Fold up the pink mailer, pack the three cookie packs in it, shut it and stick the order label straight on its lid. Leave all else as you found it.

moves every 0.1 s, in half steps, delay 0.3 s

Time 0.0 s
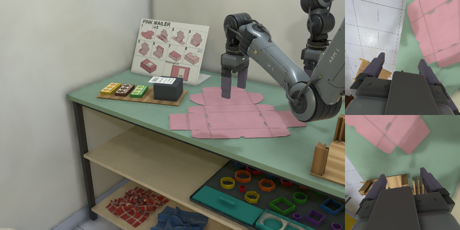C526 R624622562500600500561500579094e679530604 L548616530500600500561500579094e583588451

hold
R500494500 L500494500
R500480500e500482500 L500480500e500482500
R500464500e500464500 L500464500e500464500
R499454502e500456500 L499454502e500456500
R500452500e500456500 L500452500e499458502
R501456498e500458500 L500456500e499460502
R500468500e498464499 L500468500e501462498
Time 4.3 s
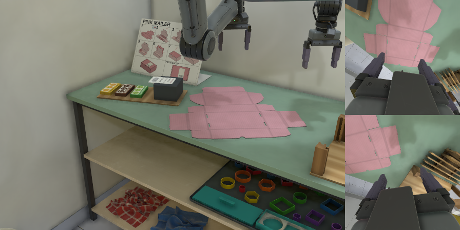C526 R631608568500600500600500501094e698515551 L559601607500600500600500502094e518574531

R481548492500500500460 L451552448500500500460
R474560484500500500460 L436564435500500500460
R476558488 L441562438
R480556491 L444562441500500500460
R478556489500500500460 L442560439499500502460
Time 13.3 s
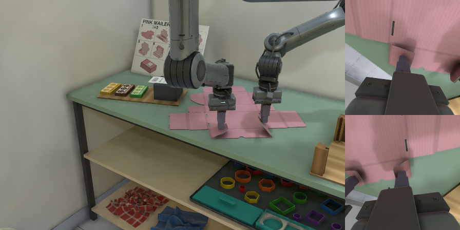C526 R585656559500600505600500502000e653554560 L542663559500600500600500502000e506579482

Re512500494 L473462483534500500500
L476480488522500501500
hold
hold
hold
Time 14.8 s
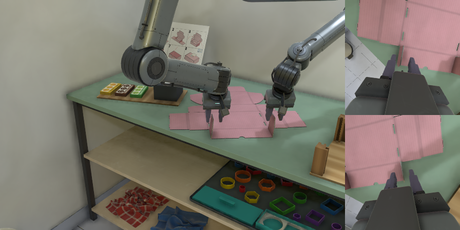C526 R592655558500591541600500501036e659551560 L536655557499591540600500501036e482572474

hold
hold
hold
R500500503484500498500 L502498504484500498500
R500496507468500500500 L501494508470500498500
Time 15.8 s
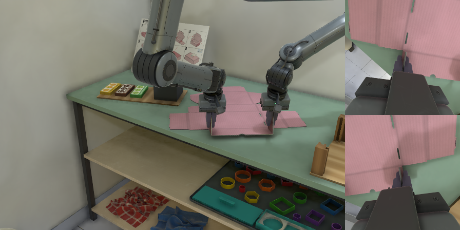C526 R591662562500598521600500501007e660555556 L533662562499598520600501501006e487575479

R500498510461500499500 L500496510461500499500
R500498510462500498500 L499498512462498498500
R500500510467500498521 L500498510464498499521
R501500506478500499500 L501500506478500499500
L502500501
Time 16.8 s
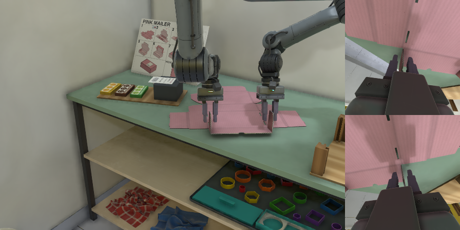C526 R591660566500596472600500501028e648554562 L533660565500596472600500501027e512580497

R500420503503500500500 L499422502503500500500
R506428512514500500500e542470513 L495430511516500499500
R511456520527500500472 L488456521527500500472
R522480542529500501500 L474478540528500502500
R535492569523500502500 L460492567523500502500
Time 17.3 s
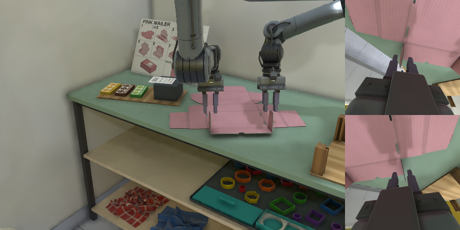C526 R591649567500597475600500501028e652551563 L533649566501597475600500501027e512580494

R544502590519500501500 L455502588520500499500
R546512594517500500500 L451512593517500500500
R544526593e503486510 L451526590
R537534593e483490517 L454534590
R533536595e470496518 L460534591
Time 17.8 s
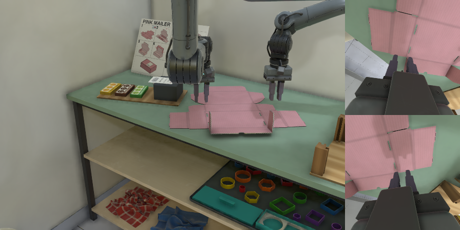C526 R600646584500600497600500501012e663545564 L525646583500600497600500501024e508580494

R534538590e460502515 L460538587
R527550576e445510512 L468550573
R520558558 L477556557
R511540530 L486538530
L494514508
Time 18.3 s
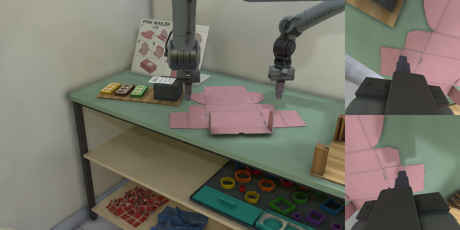C526 R611656609500600500600500501000e657543568 L513656607500600499600500501000e507579518

hold
hold
L504500508
L507500515502502501500
hold
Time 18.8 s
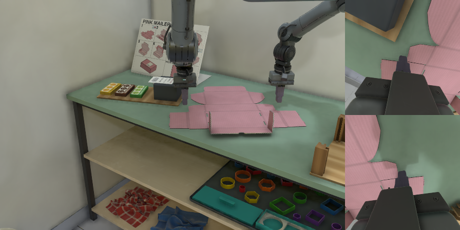C526 R613662614500600500600500501000e648546569 L511663613500600499600500501000e506576529

R500504500 L500504503
R497526500500502500500 L498524499
R496544502 L500542500
R497538500500502500500 L500538500
R497522500 L503522500
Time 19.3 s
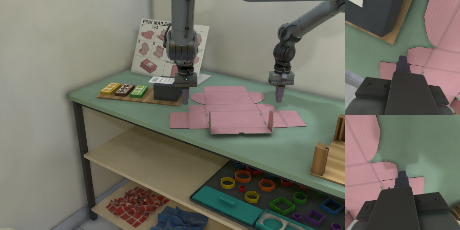C526 R613663614500600500600500501000e647546569 L512664615500600500600500500000e506575531

R496510502 L509508501
R490504500 L510502500
L514502500
L516502499
L511496498
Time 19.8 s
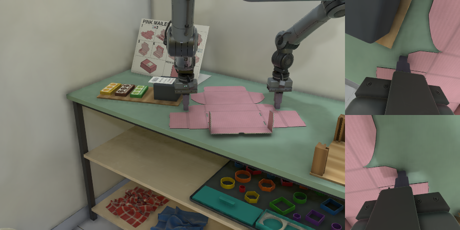C526 R612670615500600500600500500000e638550567 L512670615499600500600501500000e507573535

L510492500
L510486500
L510482500
L513478499
L514476500
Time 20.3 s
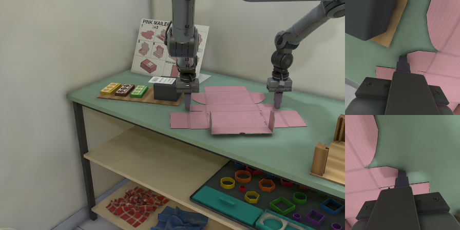C526 R612670615501600500600499500000e638550568 L514669615499600500600501500000e507573534

L519474501
L523474502
L529474501
L532474500
L537478499
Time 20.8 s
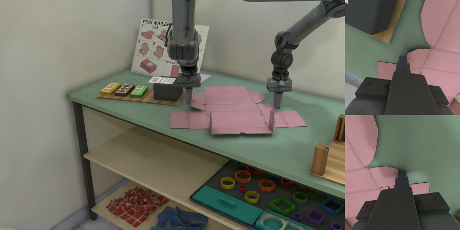C526 R612670615501600500600499500000e638550568 L515663615498600500600502500000e507575531

L542484500
L556494501
L567502499
L562504500
L558510502
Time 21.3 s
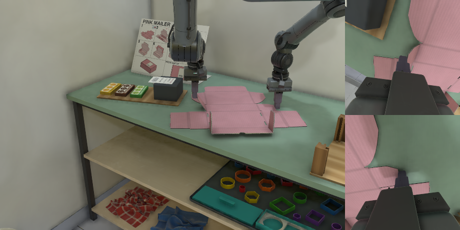C526 R612670615501600500600499500000e638550567 L523656615499600500600501500000e509575529

L552522500
L546532501
L534544500
L524548500
L513544499
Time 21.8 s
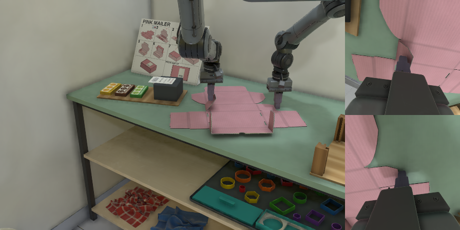C526 R612670615501600500600499500000e638550567 L540660615499600500600501500000e516574532

L503532500
R497500500500500500500 L497504498500500500510
L497502500500500500505
hold
hold
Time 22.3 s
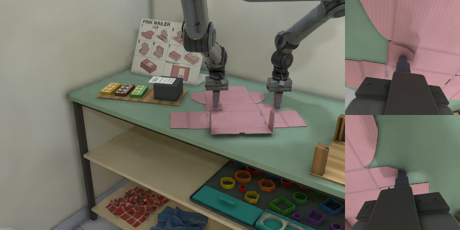C526 R612670615501600500600499500000e638550567 L544667615500600500600500500000e520571538

hold
hold
hold
hold
L501506498
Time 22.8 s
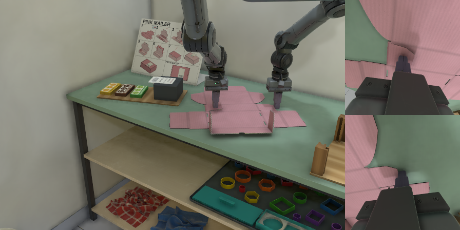C526 R612670615501600500600499500000e637550568 L544667615500600500600500500000e520571538

L503510500
L503514500
L501518498
L501518498
L501518498500500500500
hold
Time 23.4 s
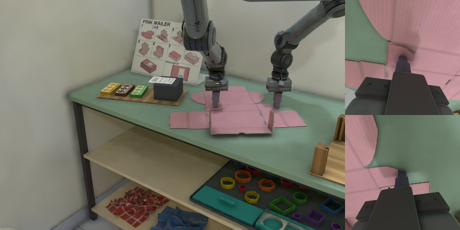C526 R611670615501600500600499500000e637550568 L544668615500600500600500500000e520570539

hold
R498502499
R497502498500500503500
R491502499
R484502498
R484496498
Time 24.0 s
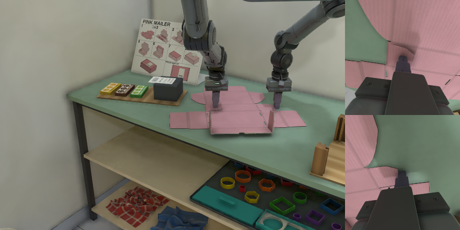C526 R611670615501600500600499500000e637550568 L544668615500600499600500500000e520570539

R484492498
R484486498
R484480498
R481478499
R478476499
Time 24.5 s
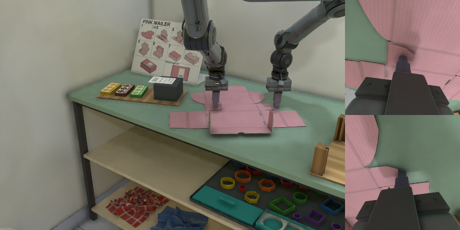C526 R611669615501600500600499499000e638550568 L544668615499600499600501500000e520570539

R476474500
R472474498
R467476498
R462476498
R457478499
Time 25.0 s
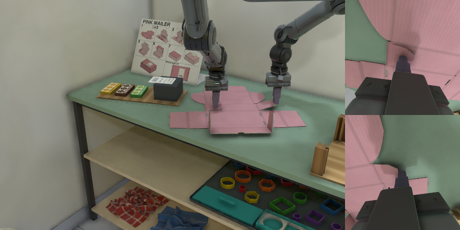C526 R610664615502600500600498499000e643547569 L544668615499600499600501500000e520570539

R452482498
R438490498
R429500496
R438506498
R444510499
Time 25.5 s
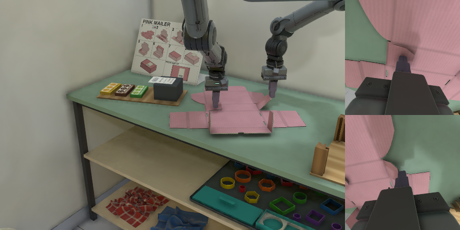C526 R604656615501600500600499499000e644545570 L544668615499600499600501500000e520570539

R447520499
R455530498
R471528499
R486522500
R494518501
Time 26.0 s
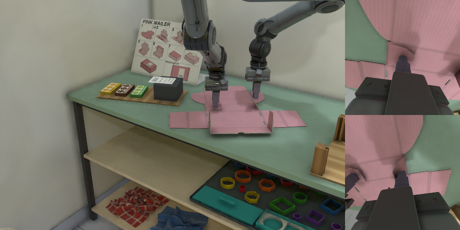C526 R586659615500600500600500500000e628547570 L544668615500600499600500500000e520570539

R494516501
R488510516506500502500
R491512513504500501500e447500482
R500522490498498499500e465508480
R506524477494500498500e509518487
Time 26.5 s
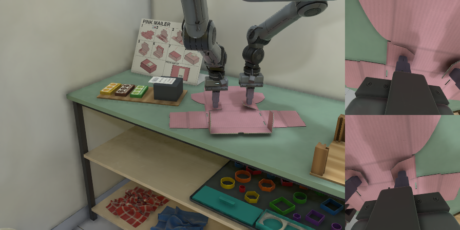C526 R581665615500600500600500500000e613548567 L544668615500600500600500500000e520570539

R514498498498500499500e552520500 L498504496
R522476501e583518510 L491482496
R524460497500500500500 L485460497
R521452495 L483446500
R526438494 L475436497
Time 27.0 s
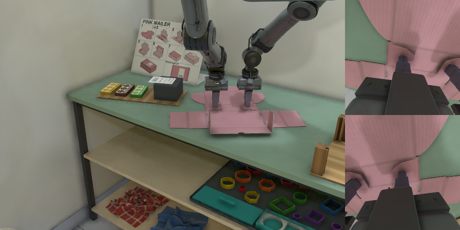C526 R580667615499600500600501500000e611551564 L544668615500600500600500500000e520570539

R536428491 L464430492
R557448482 L445450481
R577480471 L422480469
R590506463 L410504461
R592516464 L407514461
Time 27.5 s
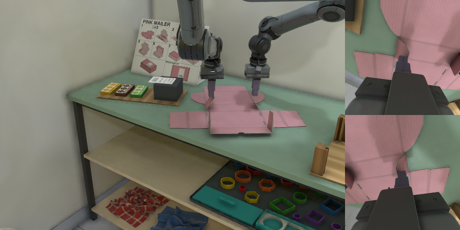C526 R587652614499600501600501500000e636552565 L538652614500600500600500500000e515575529

R589522468 L410520468
R590526470 L409526470
R590530470e564492469 L412528469
R588530469 L414530469
R577538474 L424540473
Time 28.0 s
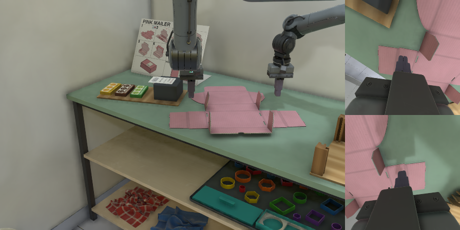C526 R610652605499600500600501500000e660554557 L515652605500600500600500500000e508579517

R562550478 L436550476
R538538488 L460536487
R515516496 L485512497
hold
hold
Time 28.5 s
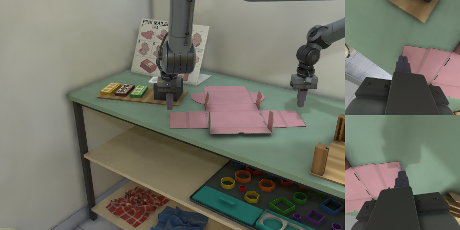C526 R632662598499600500600501500000e673553548 L493663598500600500600500500000e502579513

hold
hold
R496516502 L499518504
R495532504 L498534506
R493530503 L498530503
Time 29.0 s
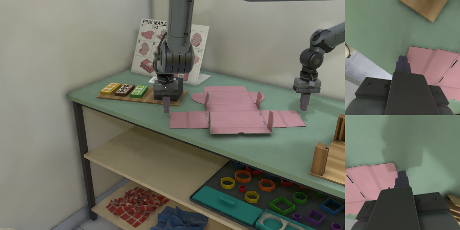C526 R634664597499600500600501500000e673553548 L491664597500600500600500500000e502579513

R497518500 L503520500
R496510499 L507510500
R491504499 L510502500
R486502500500500500500 L514504500
R486500500 L516502499
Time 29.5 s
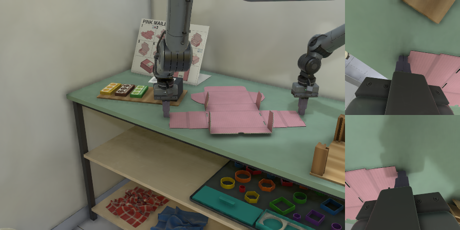C526 R633670598499600500600501500000e669556548 L491670598500600500600500500000e501579516

R484496498 L516498499
R483492500 L516492499
R483484500 L514486500
R482478502 L514482500
R480474501 L517478500
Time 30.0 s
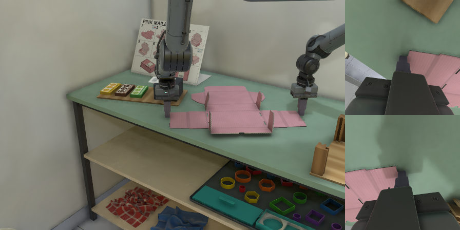C526 R633670597502600500600498500000e668556549 L492670598498600500600502500000e501579516

R479470502 L518474498
R474468501 L523470499
R472466502 L526468499
R467472501 L529474501
R464478499e497496510 L532482500
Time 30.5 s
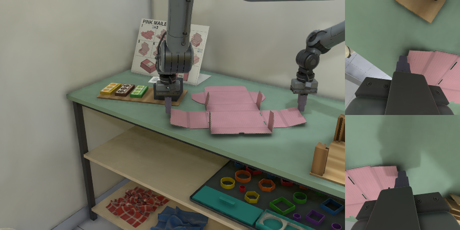C526 R632664597502600500600498500000e671555548 L493664598498600500600502500000e501579513

R460482501 L536486501
R457484499 L540488499
R451486500 L546488498501502496500
R454490499 L544492500
R485500497 L508498499
